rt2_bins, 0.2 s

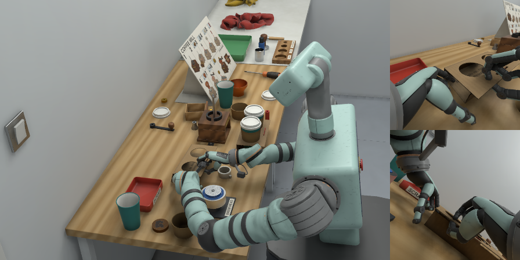R 458 -268 43, 67 13 -73, 74 -9 67, 0, tips 15 32 92, 16 47 90, 5 38 52. L 494 -224 14, -27 -62 -74, -93 37 4, 57, tips 13 11 103, 13 -81 105, 5 -37 62. Base. Camera 72 1201 1182, 22 -81 -54, -97 -22 -6

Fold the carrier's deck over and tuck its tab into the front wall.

0 131 127 127 128 128 128 255 128 128 128 128 128 128 128 128 128 128 128 128 128 128 128 121 128 128 128 128 128 128 128 128 128 128 128 128
